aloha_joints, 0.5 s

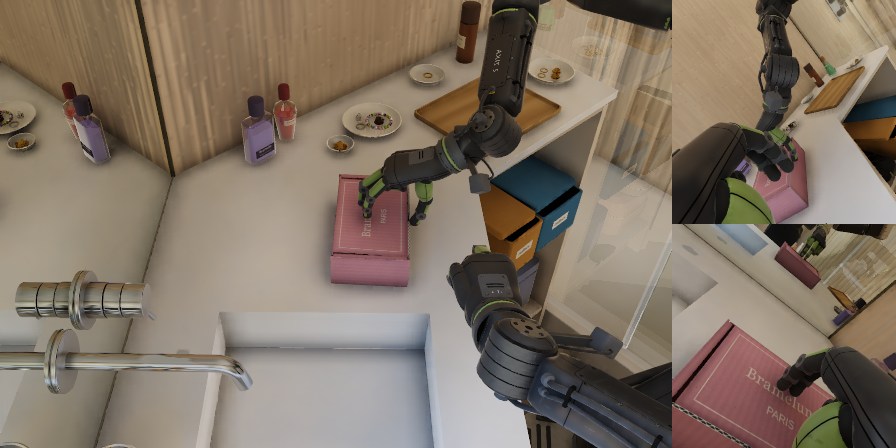R joints 94 23 -122 108 28 -65 108, 524 -47 924, 22 1 -98, 97 9 22, 66, tips 15 8 125, 23 87 126, 7 90 125, -9 40 59, -21 39 53. L joints 40 78 -50 114 139 -48 -74, 378 199 1018, 9 -47 -88, -16 86 -48, 49, tips 15 -15 124, 24 -79 125, 6 -79 125, -10 -40 66, -21 -39 60. Torso joints 469. Base. Camera 456 831 1715, 13 -72 -68, -98 -18 0
[0.692, 1.361, -0.881, 1.996, 2.419, -0.833, -1.296, 0.51, 0.015, -0.015, 0.124, 0.024, -0.079, 0.125, 0.006, -0.079, 0.125, -0.010, -0.040, 0.066, -0.021, -0.039, 0.060, 1.646, 0.397, -2.124, 1.883, 0.483, -1.130, 1.884, 0.69, 0.015, 0.008, 0.125, 0.023, 0.087, 0.126, 0.007, 0.090, 0.125, -0.009, 0.040, 0.059, -0.021, 0.039, 0.053, 0.469, 0.000, 0.000, 0.000]

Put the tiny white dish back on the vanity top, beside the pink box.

[0.687, 1.366, -0.880, 1.996, 2.425, -0.833, -1.304, 0.51, 0.015, -0.015, 0.124, 0.024, -0.079, 0.125, 0.006, -0.079, 0.125, -0.010, -0.040, 0.066, -0.021, -0.039, 0.060, 1.791, 0.484, -2.131, 1.792, 0.847, -0.927, 1.585, 0.81, 0.015, 0.000, 0.125, 0.023, 0.093, 0.126, 0.007, 0.093, 0.125, -0.010, 0.040, 0.063, -0.021, 0.038, 0.057, 0.470, 0.000, 0.000, 0.000]
